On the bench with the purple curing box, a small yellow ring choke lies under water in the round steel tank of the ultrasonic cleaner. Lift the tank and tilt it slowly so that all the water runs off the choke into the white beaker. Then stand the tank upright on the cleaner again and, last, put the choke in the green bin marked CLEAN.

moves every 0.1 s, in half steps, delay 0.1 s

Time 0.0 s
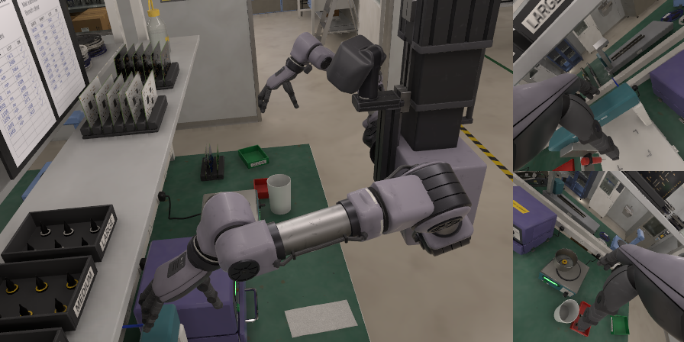C532 R506652592500600500400500495096t515488623i526605624m505606625r484606622l460602603e589647633 L455651380500600500600500505096t515512623i526395624m505394625r484394622l460398603e559603385

hold
B495502497
B484506490
B469512480
B458517473
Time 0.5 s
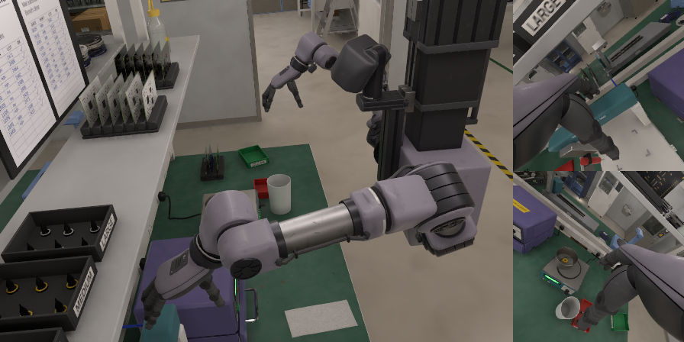C532 R512651593500600500400500497096t515488623i526605624m505606625r484606622l460602603e594647632 L457651382500600500600500503096t515512623i526395624m505394625r484394622l460398603e561603385

B453520470
B455519472
B462515477
B476509485
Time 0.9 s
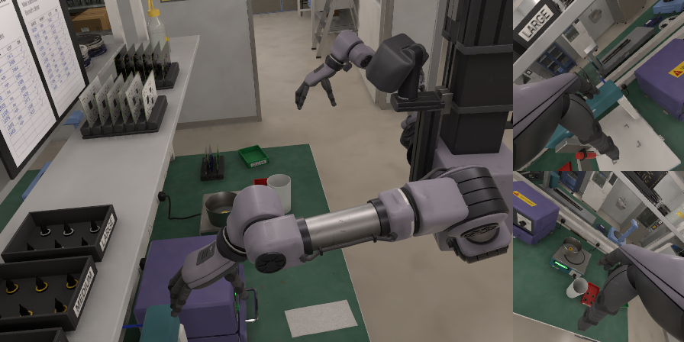C532 R541652592500600500400500506096t515488623i526605624m505606625r484606622l460602603e624647625 L468652386500600500600500494096t515512623i526395624m505394625r484394622l460398603e571603381

hold
hold
hold
hold
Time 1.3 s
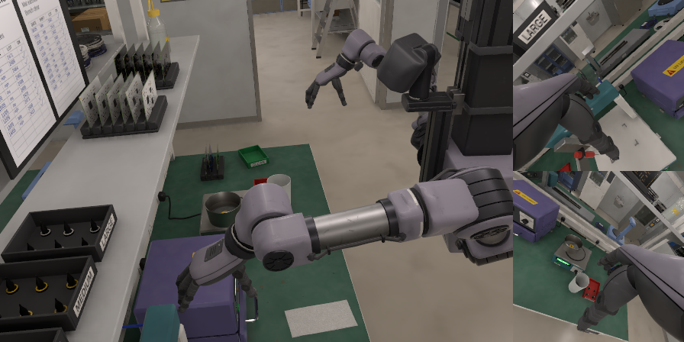C532 R546651592500600500400500507096t515488623i526605624m505606625r484606622l460602603e634647622 L470651388500600500600500492096t515512623i526395624m505394625r484394622l460398603e574603380

hold
hold
R492504501498500501500
R482508502494502502500
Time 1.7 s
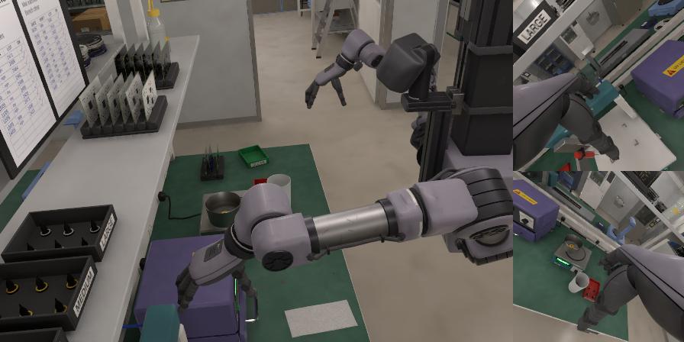C532 R546652592500600500400500507096t515488623i526605624m505606625r484606622l460602603e634647622 L470651388500600500600500492096t515512623i526395624m505394625r484394622l460398603e574603380

R465516502488504502500
R450524503482506504500t500502501i500499501m500498500r500498500l500499501e459536511
R436536504477510506500t500503501m500499500r500497500l500498501e425576517
R420546501470514506500t500511503i500494502m500497501r501494500l501496502e409602514
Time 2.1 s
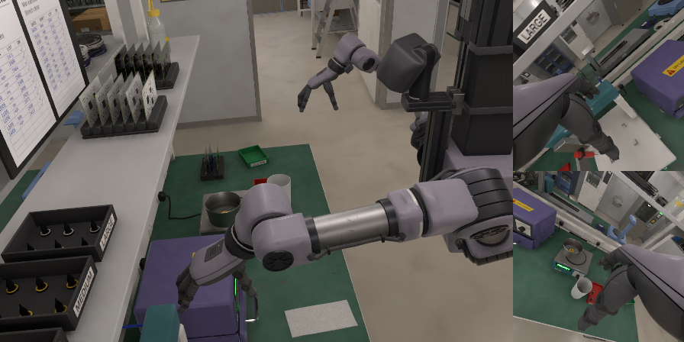C532 R537656592498599490401499511096t515489623i526604625m505605625r484605622l460601604e629651623 L470652388500600500600500492096t515512623i526395624m505394625r484394622l460398603e574603380

R416554503470516506500t500501500i500498500m500497500r500498500l500499500e409604501
R413556502470516506500t500502500i500497500m500496500r500496500l500499501e410610488
R413560500470518506500t500502499i500499499m500496499r500496500e413612476
R412560498470520506500t500504500i500499499m500496500r500495500l500498501
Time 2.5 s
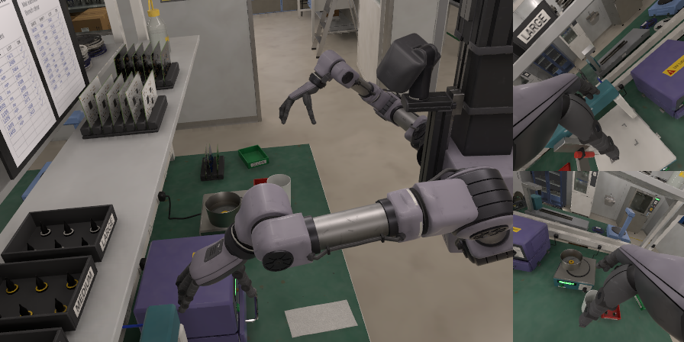C532 R519667592491594468403498523091t515493624i525597627m505602625r484600622l461599605e609674624 L470651388500600500600500492096t515512623i526395624m505394625r484394622l460398603e574603380

R414560497472520506500i500498498m500495500r500495500l501495502
R414560497473522508500t500503500i500497498m500495500r500495500l501494503
R411560494473524508500t500505499i501507498m500495500r500495500
R413558493474526505500t500494499i501511499m500495500r500495500l501494502
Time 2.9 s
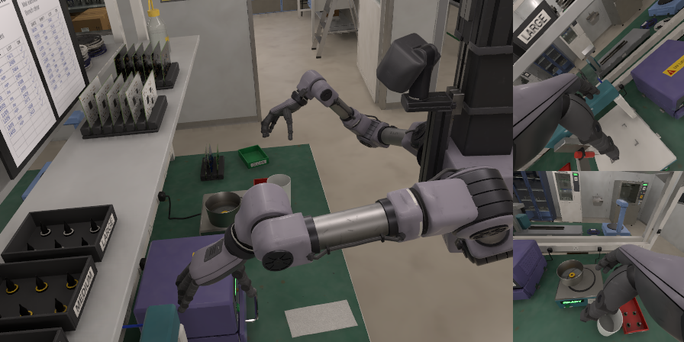C532 R500679591480585451407500537080t515499625i525592626m505596625r485594622l462594607e592696615 L470651388500600500600500492096t515512623i526395624m505394625r484394622l460398603e574603380

R412558492476528504500m500495500r500495500l501497501
R413558489478530504500m500495500r500495500l501496501
R412560487479530501500i500501500m500495500r500495500l501495501
R414558485481530500500t500499500m500495500r500495500l501493501
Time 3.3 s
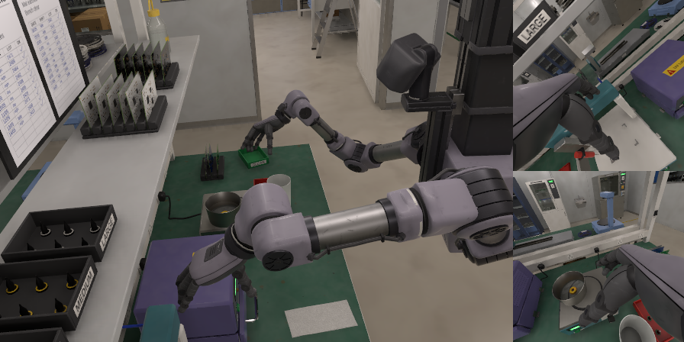C532 R481691588468574441417507555089t515492624i526603625m505589625r486587622l463589609e577712598 L470651388500600500600500492096t515512623i526395624m505394625r484394622l460398603e574603380

R414556485482532498500m500495500r500495500l501494500
R415558484486534497500m500495500r500495500l501495500
R419556483490534495500m500495500r500495500l501496500
R424554483492532495500m500495500r500495500l501495500
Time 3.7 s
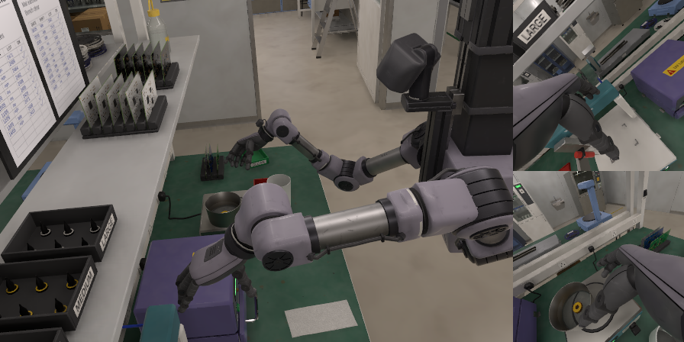C532 R462704585456567441431517571086t515492624i526603625m505583625r486581622l465581609e564719578 L470651388500600500600500492096t515512623i526395624m505394625r484394622l460398603e574603380

R434544483494528496500m500495500r500496500
R450534484497522497500t500501500m500498500r500501500l500500501
R468524488499514498500t500512502i500495501m500498499r499509500l498509500
R480514492502510499500t500501500i500499500m500499500r500499500l500501500
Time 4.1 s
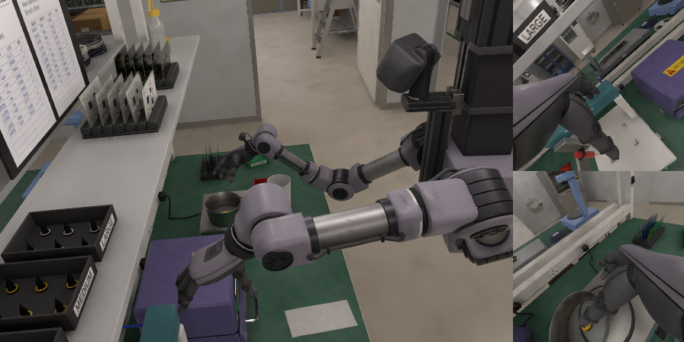C532 R449713581448566446445523581083t515493624i526603625m505578625r486579622l465578610e556718564 L470651388500600500600500492096t515512623i526395624m505394625r484394622l460398603e574603380

R490506497t500502499i500498499m500498500
R497502499t500502499i500499499r500495500l501497500
R500500500500500500500t500508500i499494499r500498500l501497500
Rt500510500i499491499l500498500
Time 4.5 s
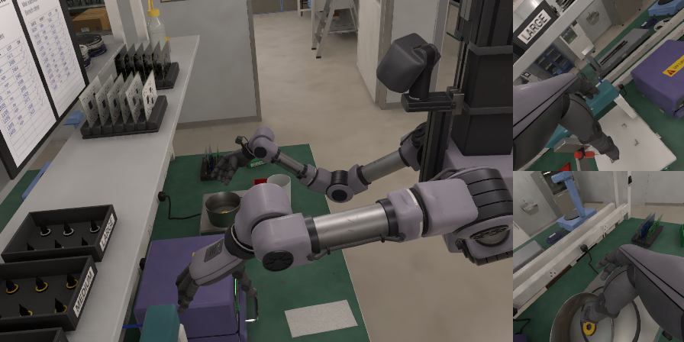C532 R448714581446567448448522582073t515499624i525597626m505577625r487577622l465579610e554717560 L470651388500600500600500492096t515512623i526395624m505394625r484394622l460398603e574603380

Rt500511500i499490499
Rt500511500i499490500
Rt500511500i499490500
Rt500505500i499494500
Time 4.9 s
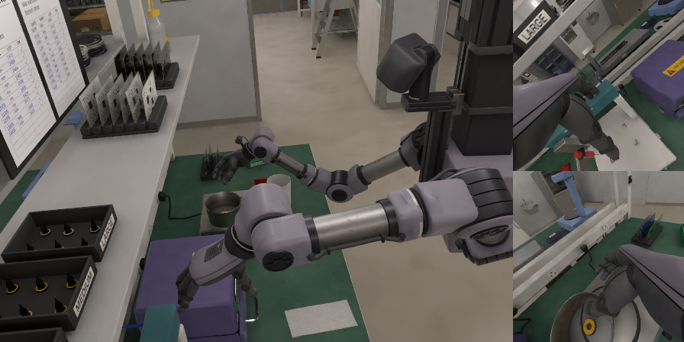C532 R447714581447567448448522582053t515512625i524584625m505576625r487577622l466577610e554717560 L470651388500600500600500492096t515512623i526395624m505394625r484394622l460398603e574603380

Rt500504500i500495500
R500502500t500504499i500498500m500498500r500499500l500499500
R497510499t500501500m500499500
R494520496t500503500i500496500m500497500r500497500l501497500
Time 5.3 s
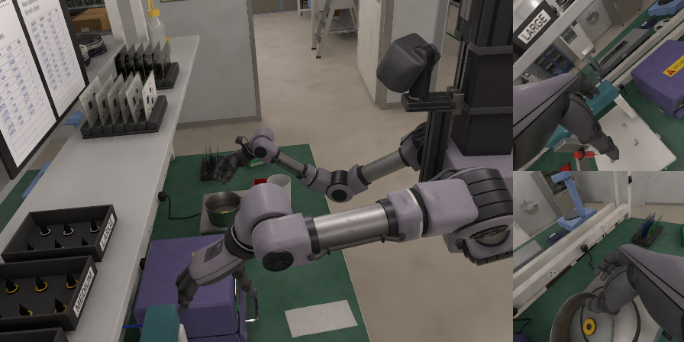C532 R447714581447567448448522582044t515518624i523578625m505575625r487576622l466576610e554717560 L470651388500600500600500492096t515512623i526395624m505394625r484394622l460398603e574603380

R490532491t500503500i500498500m500499500
R487542488t501513498i500494499m500497499r500495500l501496500
R485546488t500502500i500498500m500498500r500497500l500499500
R486542490t500502500i500496500m500496500r500495500l501497500
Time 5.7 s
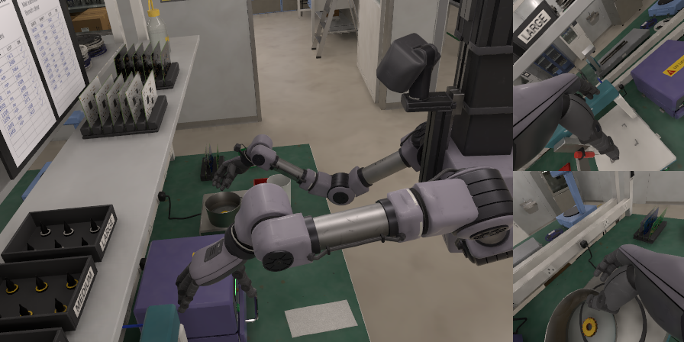C532 R445722579447567448448522582033t516525624i523573625m505573625r487572622l467573610e555719558 L470651388500600500600500492096t515512623i526395624m505394625r484394622l460398603e574603380

R487540492t499500501i500497501r500496500l501496500
R488536491i500496500m500496500r500495500
R491530493t500503500i500495500m500496500r500495500l501495500
R494524496t500504500i499494500m500496501r500495500l501495500
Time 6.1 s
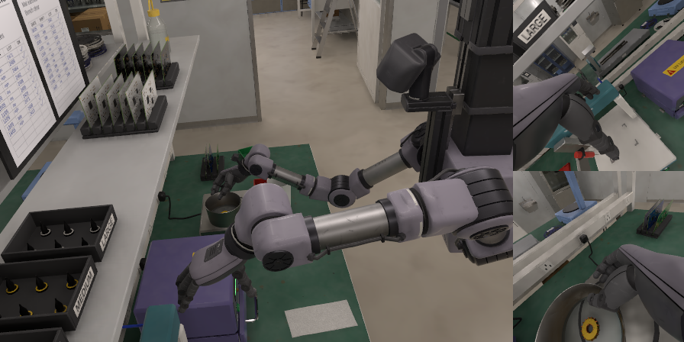C532 R442730577447567448448522582029t515525624i522570625m505569625r487567622l467569610e555720556 L470651388500600500600500492096t515512623i526395624m505394625r484394622l460398603e574603380

R496516499t500504500m500496500
R497510499t500504500i500496500m500496500
Rt500506499i500496499m500498499
Rt501514496i499492498m500496499
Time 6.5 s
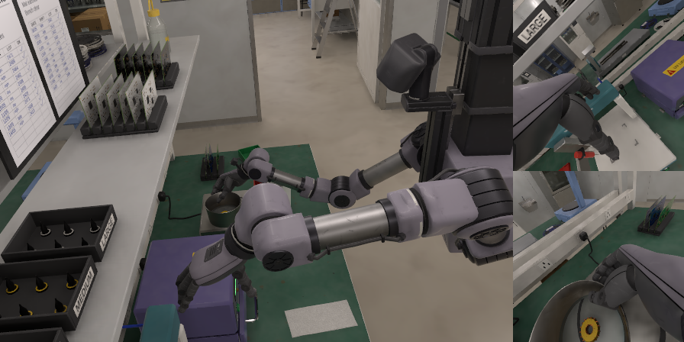C532 R441733576447567448448522582018t515530624i522564625m505564625r488563622l468564610e555720555 L470651388500600500600500492096t515512623i526395624m505394625r484394622l460398603e574603380

Rt500499500i500499500m500500501
Rt500503499i500498500m500499500r500498500l501497500
Rt499493502i500504501m500501501r500501500l500499500
Rt500498501i500499500m500497500r500497500l501496500
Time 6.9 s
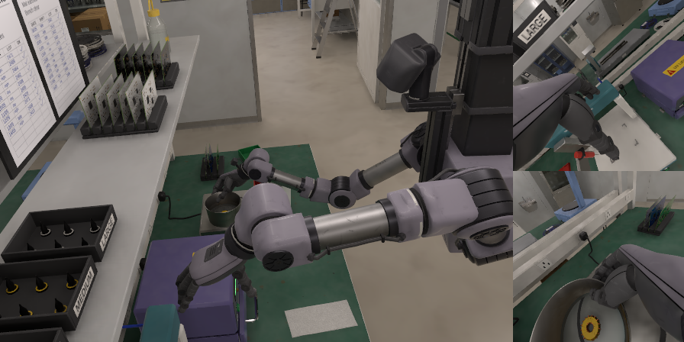C532 R442733576447567448448522582011t515535623i522560625m505562625r488562622l469563610e555720555 L470651388500600500600500492096t515512623i526395624m505394625r484394622l460398603e574603380

Rt500500501i500497500m500495500r500495500l501494500
Rt500503501l501494500
Rt500504500i500496500m500495500r500495500l501493499
Rt500504500i500496500m500495500r500495500l501494499
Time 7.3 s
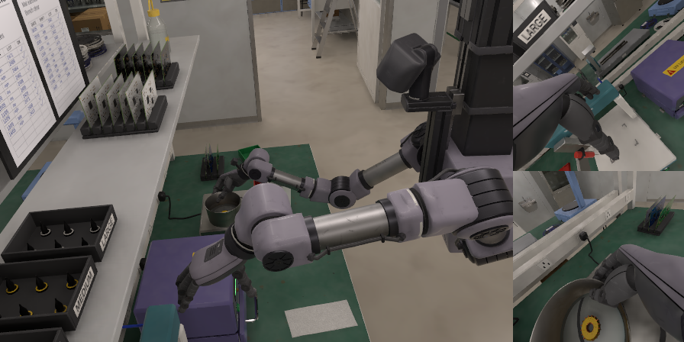C532 R442733576447567448448522582008t515535625i521557625m505558625r488558622l470557610e555720555 L470651388500600500600500492096t515512623i526395624m505394625r484394622l460398603e574603380

Rt500505500i500496500m500495500r500495500l501496500
Rt500504500i500496500m500495500r500495500
Rt500505500i500496500m500500499
Rt501511496i500496498m500497498r500496500l501498500
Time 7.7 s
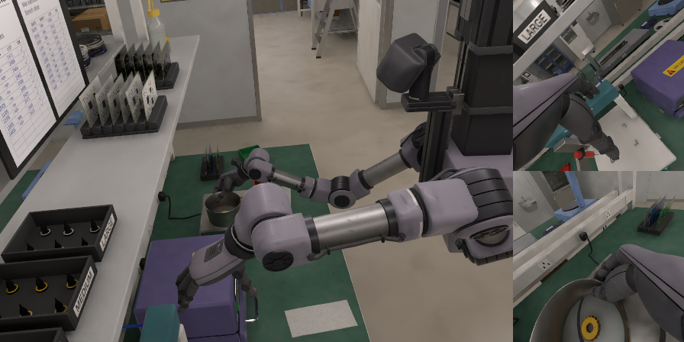C532 R442733577447567448448522582001t515538625i521554625m505554626r489552622l471552610e555720555 L470651388500600500600500492096t515512623i526395624m505394625r484394622l460398603e574603380

Rt503524489i499490495m500493496r500496498
Rt504529485i499487493m500491496r500494497
Rt504527487
R500498500t504529485i499486493m500491496
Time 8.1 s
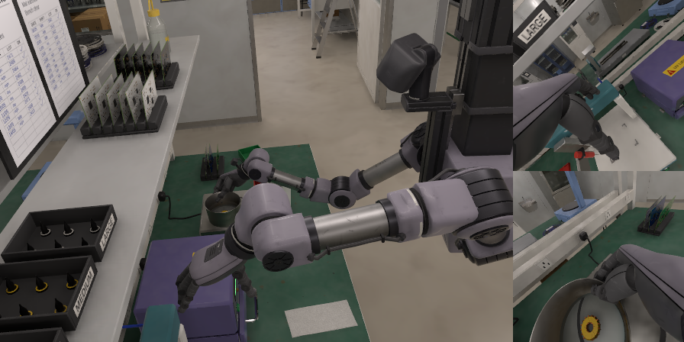C532 R442733576447567448448522582000t515541624i521552624m505553625r489551622l471550610e555720555 L470651388500600500600500492096t515512623i526395624m505394625r484394622l460398603e574603380

R500496500t505532482i499484492m500490495
R500490500
R500480500t505532483
R498468501
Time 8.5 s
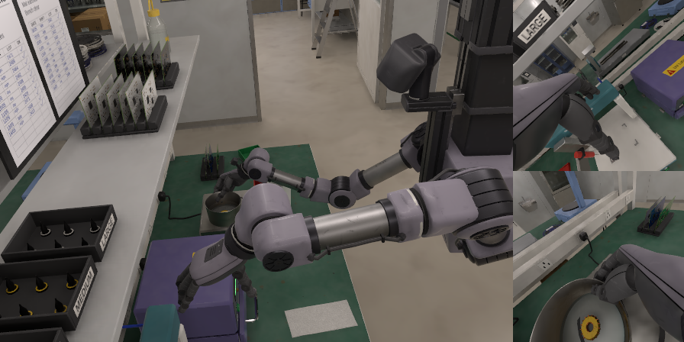C532 R442732576447567449448522582000t514541623i521552624m505553625r489552622l471550610e555720555 L470651387500600500600500492096t515512623i526395624m505394625r484394622l460398603e574603380

R498458501
R501452502
R501452502497500499500
R499458503
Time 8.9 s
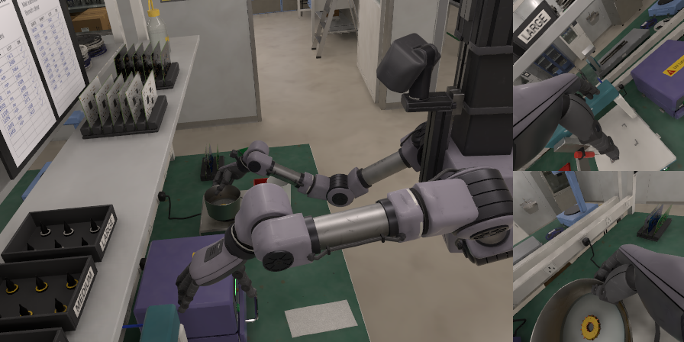C532 R442723576446567449448521582000t514541624i521552624m505553625r489552622l471550610e553718555 L470651387500600500600500492096t515512623i526395624m505394625r484394622l460398603e574603380

R498470501
R500480500t506532483i499485493r501493497
hold
hold
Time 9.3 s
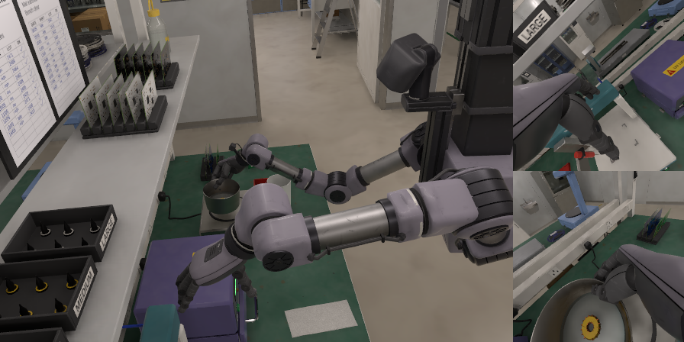C532 R442718576447567448448522582000t514541624i521552624m505553625r489552622l471550610e551715556 L470651387500600500600500492096t515512623i526395624m505394625r484394622l460398603e574603380

hold
hold
hold
R498498501
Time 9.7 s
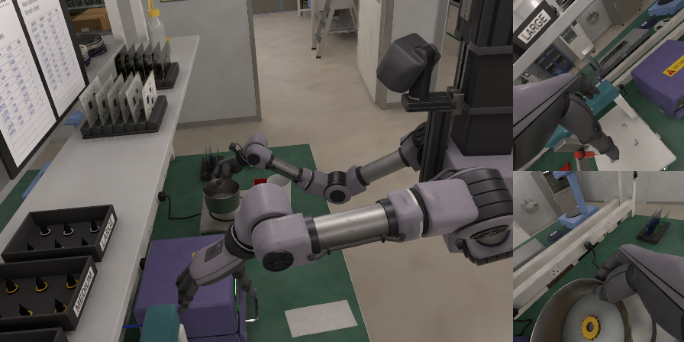C532 R442718576447567448448522582000t514541624i521552624m505553625r489552622l471550610e551715556 L470651387500600500600500492096t515512623i526395624m505394625r484394622l460398603e574603380

hold
hold
hold
R504498505
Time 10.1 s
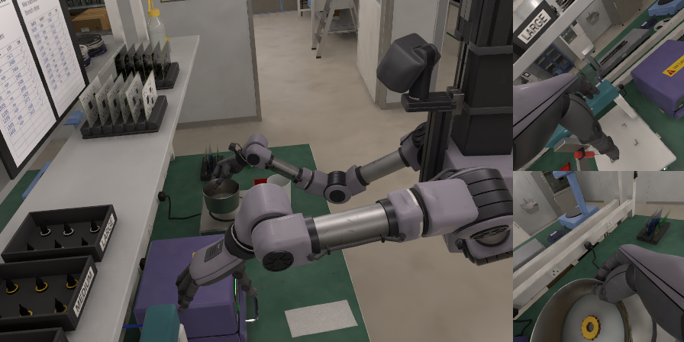C532 R441718577447567448448522582000t514541624i521552624m505553625r489552622l471550610e551715556 L470651387500600500600500492096t515512623i526395624m505394625r484394622l460398603e574603380

R509496512499498498500
R519496523501494497500
R526496531501492497500t507532483r501492496
R537496542502490495500
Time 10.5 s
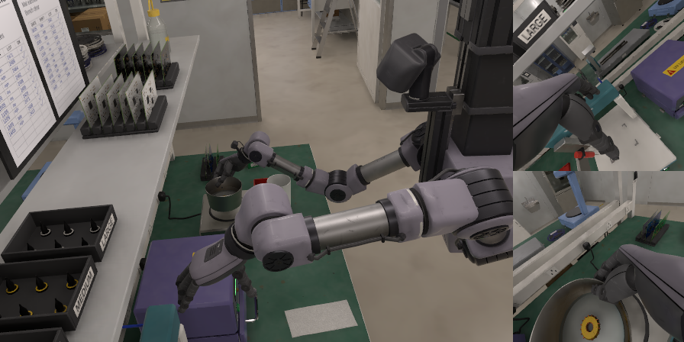C532 R444718580449568447446522581000t514541624i521552624m505553625r489552622l471550610e552716558 L470651387500600500600500492096t515512623i526395624m505394625r484394622l460398603e574603380

R546494551504488494500
R552492560504488494500
R557494564504486494500
R559492568504484492500
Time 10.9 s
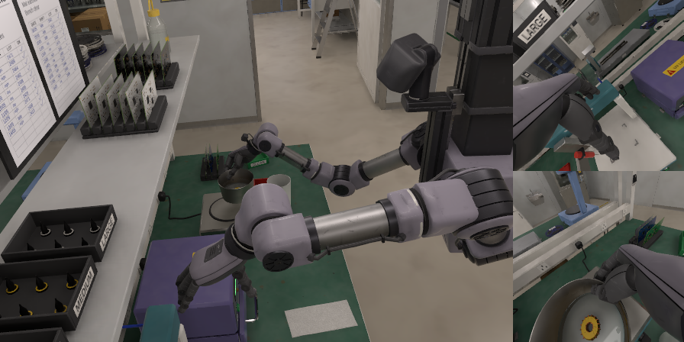C532 R455717591456572446440521577000t515541624i521552624m505553625r489551622l471550610e558717569 L470651387500600500600500492096t515512623i526395624m505394625r484394622l460398603e574603380

R559492568504484492500
R559490570504484494500
R561492567506484494500
R557492564505486492500
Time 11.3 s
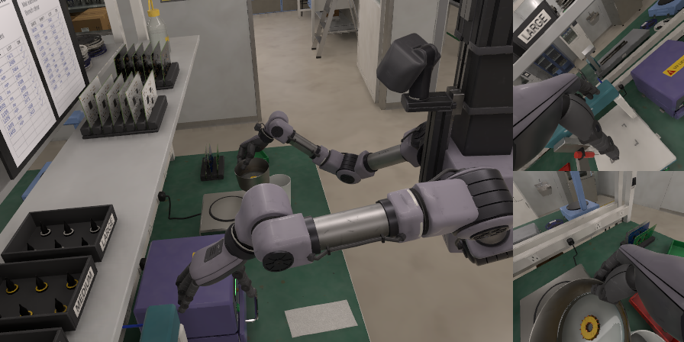C532 R468716605465576445432520571000t515541624i521552624m505553625r489551622l471550610e568716586 L470651388500600500600500492096t515512623i526395624m505394625r484394622l460398603e574603380

R554492561505486492500
R550492554508486493500
R545494548510488492500
R534494536511490490500
